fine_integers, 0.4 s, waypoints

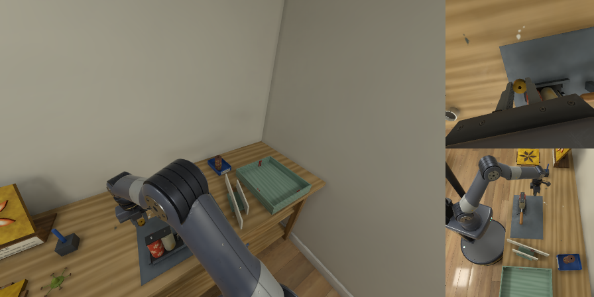R 452 383 929, 0 0 -100, 38 -93 0, 26. Base. Camera 28 134 1529, 81 -20 -55, -23 -97 0
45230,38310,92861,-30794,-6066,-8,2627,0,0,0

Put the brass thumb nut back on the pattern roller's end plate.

39616,34687,97717,-30092,-8902,-27,1380,9,-4,0
